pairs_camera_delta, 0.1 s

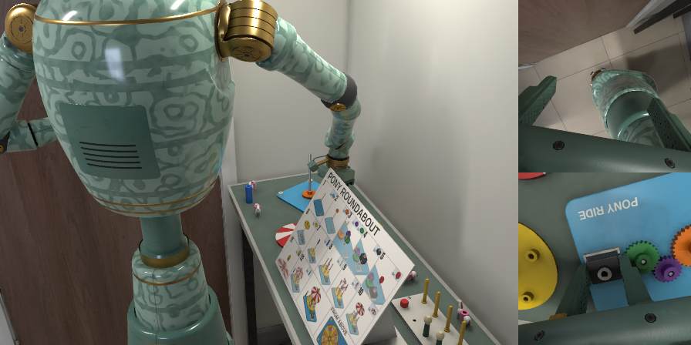R 229 90 1631, -3 91 41, -61 -34 71, 35. L -385 -2 1543, 11 77 62, 94 12 -31, 110. Base. Camera 866, -4 -89 -46

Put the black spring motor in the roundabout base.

R: position x=+0 y=+0 z=+0 grip=+15 | base forward=+0 left=+0 turn_left=+0.0
